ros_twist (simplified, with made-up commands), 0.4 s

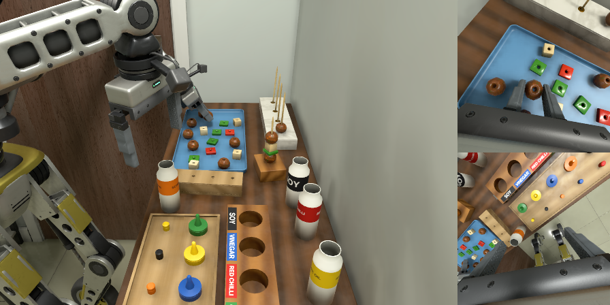R 497 -100 261, 1 9 -100, -24 -97 -9, 110. L 416 435 44, 50 27 -82, 47 -88 0, 31. Base. Camera 743 -558 551, -21 82 -53, 97 25 0

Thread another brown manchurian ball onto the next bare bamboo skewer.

right_twist: {linear: {x: 0.000, y: 0.000, z: 0.000}, angular: {x: 0.00, y: 0.00, z: 0.00}}
right_gripper: {position: 0.110}
left_twist: {linear: {x: 0.126, y: 0.011, z: 0.168}, angular: {x: 0.00, y: 0.00, z: -0.07}}
left_gripper: {position: 0.027}
cmd_vel: {linear: {x: 0.000, y: 0.000}, angular: {z: 0.000}}
